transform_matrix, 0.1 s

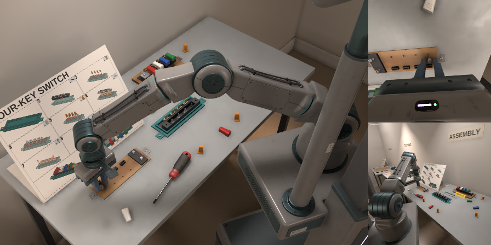R 194 650 27, 0 -1 -100, -50 87 -1, 20. Base. Camera -538 646 1076, 63 -22 -75, -33 -95 1
matrix: -0.865 -0.502 0.000 0.194 -0.501 0.865 -0.008 0.650 0.004 -0.007 -1.000 0.027; gripper: 0.020
base: 0.000 0.000 0.000

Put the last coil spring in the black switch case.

matrix: -0.865 -0.501 0.000 0.194 -0.501 0.865 -0.007 0.650 0.004 -0.006 -1.000 0.025
